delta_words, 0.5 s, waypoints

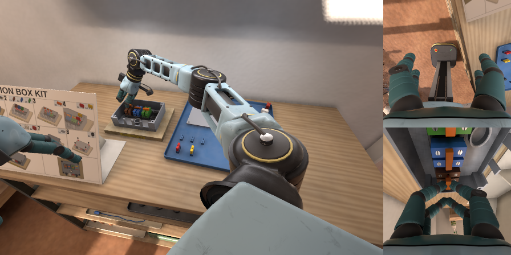R -293 450 606, -50 87 1, -17 -8 -98, 2, tips 18 -7 130, 19 11 132, -19 4 130, -19 -5 130. L -278 277 144, 0 100 0, 51 0 86, 112, tips 19 66 131, 19 -66 131, -19 -66 131, -19 66 131. Base. Head -59 45. Camera 543, 0 71 70, 100 0 0

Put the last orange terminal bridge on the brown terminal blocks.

R down 8 tipaway 0 close 2t500530480i501454458m500461463r500539464 L right 0 B500500500
